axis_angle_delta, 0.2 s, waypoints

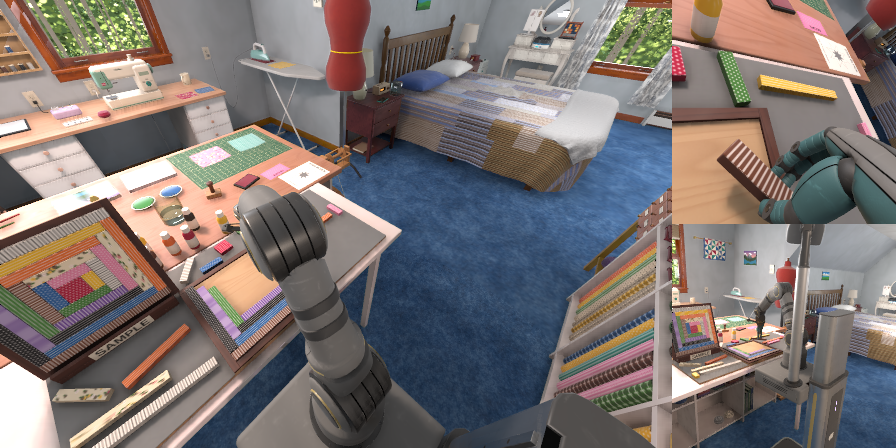R 486 -128 75, -14 20 -97, 55 -80 -25, 18, tips 12 24 104, 20 54 105, 5 55 105. Base. Camera -4 99 670, 49 -52 -70, -73 -69 0

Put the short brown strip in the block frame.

position: 0.1 4.9 -0.2; rotation: 0.24 0.14 -0.96 11.5; gripper: 0.3; thumb: 0.1 1.1 -0.3; index: -0.1 -0.6 -0.2; middle: 0.0 -0.5 -0.2
base: 0.0 0.0 0.0
